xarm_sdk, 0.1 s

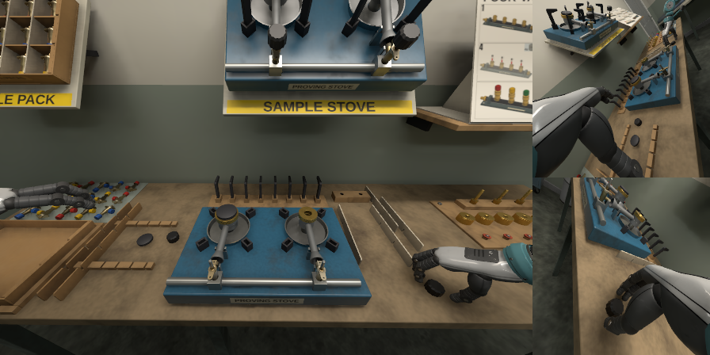R 414 -380 23, 0 0 -100, 71 70 0, 45, tips 15 16 124, 21 77 126, 4 75 125. L 410 384 186, 18 -19 -96, -65 72 -26, 96, tips 16 36 106, 21 -130 107, 4 -130 108. Base. Head 0 33. Camera 212 0 438, 84 0 -54, 0 -100 0
right.set_servo_cartesian([414.3, -380.0, 22.7, 179.9, 0.2, 134.5])
right.set_gripper_position(400)
right.move_thumb(15.3, 15.8, 124.4)
right.move_index(21.2, 76.8, 125.6)
right.move_middle(3.8, 75.3, 125.5)
left.set_servo_cartesian([410.4, 384.5, 186.0, -164.7, 0.3, -137.8])
left.set_gripper_position(850)
left.move_thumb(15.5, 36.3, 106.0)
left.move_index(21.2, -129.7, 107.0)
left.move_middle(3.9, -130.2, 108.0)
base.move(0.0, 0.0, 0.0)
head.move(0.0, 32.7)

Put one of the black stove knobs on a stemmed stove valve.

right.set_servo_cartesian([414.7, -379.9, 18.0, 179.9, 0.3, 134.5])
right.set_gripper_position(325)
right.move_thumb(15.3, 19.8, 124.4)
right.move_index(21.2, 70.7, 125.7)
right.move_middle(3.8, 70.2, 125.5)
left.set_servo_cartesian([410.2, 384.3, 186.3, -164.7, 0.3, -137.8])
left.move_thumb(15.0, 36.4, 106.6)
left.move_index(21.1, -129.4, 107.1)
left.move_middle(4.0, -130.4, 107.7)
base.move(0.0, -0.1, 0.0)
head.move(-0.1, 32.8)
